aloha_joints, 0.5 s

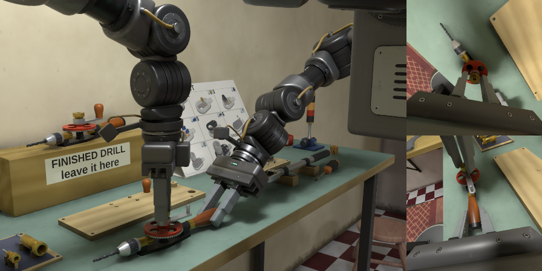R joints 77 14 -116 100 -13 -7 -107, 444 104 725, -2 76 -65, 100 2 -1, 24. L joints 97 31 -115 122 -69 -7 43, 441 215 769, 0 0 -100, 70 -71 -1, 30. Torso joints 632. Camera -98 621 1033, 72 -66 -20, -68 -74 0
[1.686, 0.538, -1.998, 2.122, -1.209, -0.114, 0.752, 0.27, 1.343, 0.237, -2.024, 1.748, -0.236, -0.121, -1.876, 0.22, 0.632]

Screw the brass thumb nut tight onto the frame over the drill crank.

[1.639, 0.546, -1.945, 2.112, -1.254, -0.133, 1.976, 0.27, 1.332, 0.236, -2.029, 1.737, -0.227, -0.120, -1.888, 0.14, 0.638]
